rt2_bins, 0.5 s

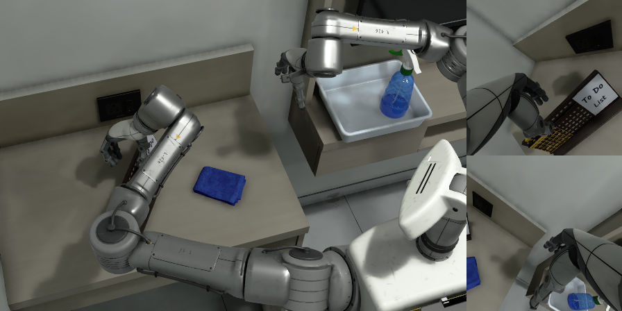R 620 59 305, 0 0 -100, 100 0 0, 104, tips 9 -10 133, 25 112 135, 7 113 135, -11 113 131. L 628 468 151, -23 4 -97, -60 -79 10, 45, tips 14 -20 134, 25 -82 135, 6 -82 135, -11 -82 131. Camera -442 616 1613, 55 -22 -80, -31 -95 5

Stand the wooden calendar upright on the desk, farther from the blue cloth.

0 128 128 128 128 128 128 0 128 128 128 128 128 128 128 128 128 128 128 128 123 121 94 128 128 128 144 128 128 128 128 128 128 128 128 128 128 128 128
